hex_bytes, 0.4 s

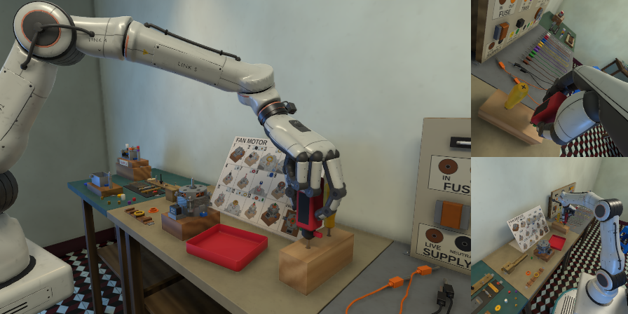R 153 200 556, 1 100 -2, 66 -2 -75, 43, tips 22 34 177, 34 99 178, 8 98 178, -14 57 94, -31 55 84. Base. Camera 366, 0 17 99, 100 1 0

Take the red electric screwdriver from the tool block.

800800800800800800D287F47EE8018007A88017FD7F8802800800800800800800800800800
